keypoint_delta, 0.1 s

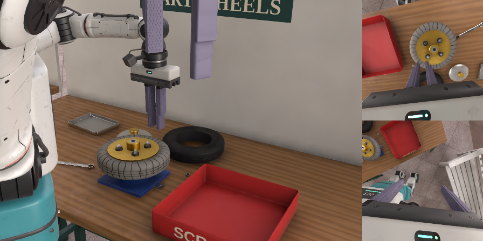R -7 128 522, 0 100 0, 44 0 -90, 128. L -63 447 1039, 1 100 1, -83 1 56, 18. Base. Camera 620, 0 39 92, 100 -1 0

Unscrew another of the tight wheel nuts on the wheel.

R500500500500499500500499500 L443491495511500509485500485 B500500500
